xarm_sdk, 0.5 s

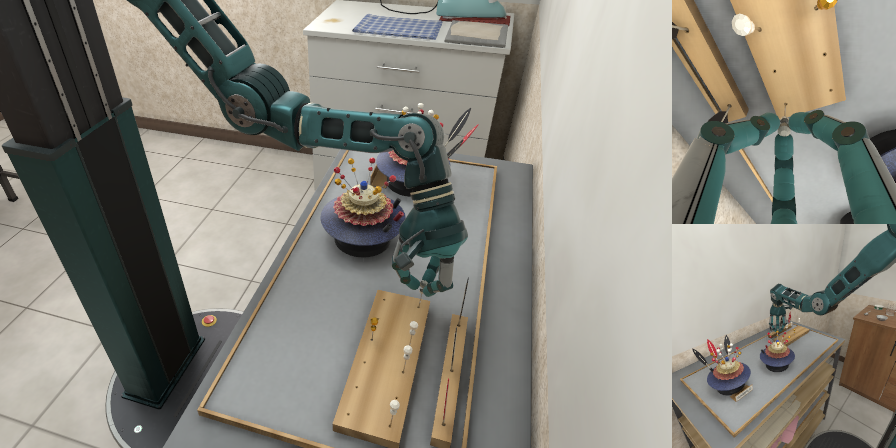R 600 -97 96, -2 2 -100, -67 74 3, 11, tips 0 -14 153, 12 7 152, -11 7 153. Base. Camera 638 -674 675, -24 74 -63, 95 30 -1
arm.set_servo_cartesian([600.1, -96.8, 95.9, 178.1, -0.2, -137.8])
arm.set_gripper_position(63)
arm.move_thumb(0.0, -13.8, 152.7)
arm.move_index(12.4, 7.2, 152.5)
arm.move_middle(-11.5, 6.6, 152.9)
base.move(0.0, 0.0, 0.0)

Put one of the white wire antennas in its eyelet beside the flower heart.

arm.set_servo_cartesian([600.3, -96.7, 116.9, 178.2, -0.1, -137.3])
arm.set_gripper_position(0)
arm.move_thumb(0.0, -1.7, 146.4)
arm.move_index(-2.6, -1.4, 144.3)
arm.move_middle(4.6, -2.0, 143.7)
base.move(-0.1, 0.0, 0.0)
